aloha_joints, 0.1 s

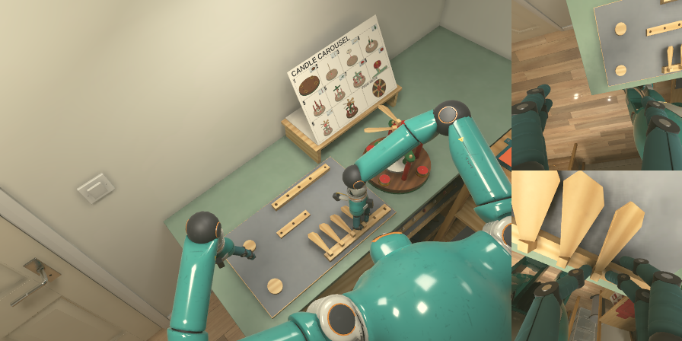R joints 116 36 -110 108 115 -59 125, 336 -42 49, -19 -6 -98, 70 -71 -9, 27, tips 0 -15 145, 12 41 146, -12 18 147. L joints 115 117 -76 121 -61 108 -58, 270 418 314, 1 1 -100, 0 -100 -1, 126, tips 0 75 145, 12 -74 147, -12 -74 147. Torso joints 478. Base. Camera -156 355 1286, 57 -10 -82, -37 -92 -14
[2.013, 2.046, -1.334, 2.106, -1.066, 1.887, -1.007, 1.00, 0.000, 0.075, 0.145, 0.012, -0.074, 0.147, -0.012, -0.074, 0.147, 2.030, 0.631, -1.927, 1.890, 2.012, -1.037, 2.183, 0.21, 0.000, -0.015, 0.145, 0.012, 0.041, 0.146, -0.012, 0.018, 0.147, 0.478, 0.000, 0.000, 0.000]

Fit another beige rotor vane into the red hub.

[2.013, 2.046, -1.334, 2.106, -1.066, 1.887, -1.007, 1.00, 0.000, 0.075, 0.145, 0.012, -0.074, 0.147, -0.012, -0.074, 0.147, 2.030, 0.631, -1.927, 1.890, 2.012, -1.037, 2.183, 0.20, 0.000, -0.015, 0.145, 0.012, 0.041, 0.146, -0.012, 0.014, 0.147, 0.478, 0.000, 0.000, 0.000]
